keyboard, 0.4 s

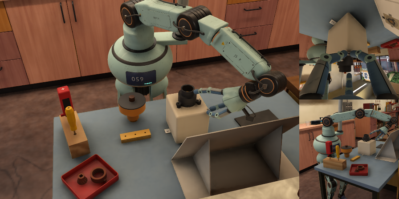R 200 732 885, -63 69 37, -73 -36 -57, 55, tips 0 -13 147, 10 6 147, -71 41 147. Base. Camera 886, -2 61 79, 100 3 0

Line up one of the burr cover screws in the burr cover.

> thumb 0 -1 0 index 3 0 0
